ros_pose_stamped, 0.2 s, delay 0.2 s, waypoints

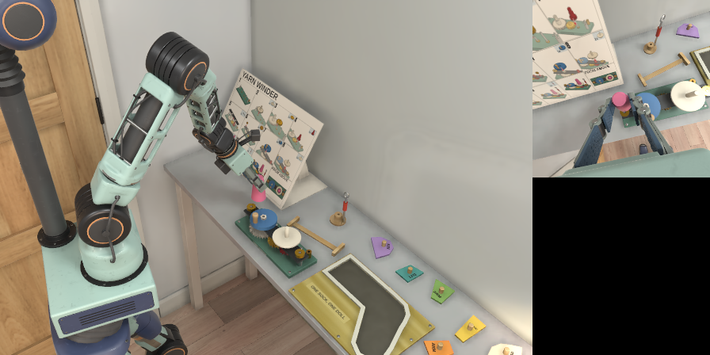R 462 228 154, 48 13 -87, 23 -97 -1, 33. Base. Camera 23 -921 1176, 29 72 -63, 93 -38 0
pose: {position: {x: 0.4616, y: 0.2281, z: 0.1542}, orientation: {x: -0.960, y: -0.111, z: -0.256, w: 0.037}}
gripper: {position: 0.0326}
base: {forward: 0.0000, left: 0.0000, turn_left: 0.000}

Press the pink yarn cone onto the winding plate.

pose: {position: {x: 0.4727, y: 0.1344, z: 0.1822}, orientation: {x: -0.958, y: -0.132, z: -0.252, w: 0.040}}
gripper: {position: 0.0267}
base: {forward: -0.0003, left: -0.0001, turn_left: 0.000}
